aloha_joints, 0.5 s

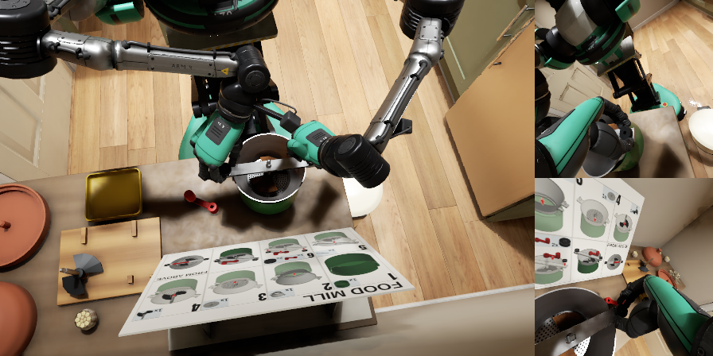R joints 127 21 -110 112 87 -101 140, 450 -67 139, 1 0 -100, 57 -82 1, 20, tips 15 29 125, 24 63 125, 6 64 125, -10 40 65, -21 39 59. L joints 108 30 -97 76 132 -105 -111, 466 112 139, 0 1 -100, 95 32 1, 20, tips 15 -28 125, 24 -62 125, 7 -65 125, -10 -40 66, -21 -39 60. Torso joints 218. Base. Camera 736 -51 800, -35 9 -93, 24 97 0
[1.888, 0.526, -1.697, 1.330, 2.303, -1.833, -1.935, 0.21, 0.015, -0.028, 0.125, 0.024, -0.062, 0.125, 0.007, -0.065, 0.125, -0.010, -0.040, 0.066, -0.021, -0.039, 0.060, 2.214, 0.369, -1.914, 1.948, 1.521, -1.770, 2.436, 0.21, 0.015, 0.029, 0.125, 0.024, 0.063, 0.125, 0.006, 0.064, 0.125, -0.010, 0.040, 0.065, -0.021, 0.039, 0.059, 0.218, 0.000, 0.000, 0.000]

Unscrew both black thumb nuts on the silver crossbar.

[1.932, 0.799, -1.729, 1.610, 2.319, -1.365, -1.290, 0.03, 0.016, -0.046, 0.120, 0.023, -0.056, 0.123, 0.006, -0.055, 0.122, -0.010, -0.040, 0.061, -0.020, -0.040, 0.054, 2.250, 0.654, -1.935, 2.215, 1.227, -1.390, 1.773, 0.02, 0.017, 0.049, 0.118, 0.023, 0.054, 0.122, 0.006, 0.054, 0.121, -0.010, 0.040, 0.060, -0.021, 0.039, 0.055, 0.218, 0.000, 0.000, 0.000]
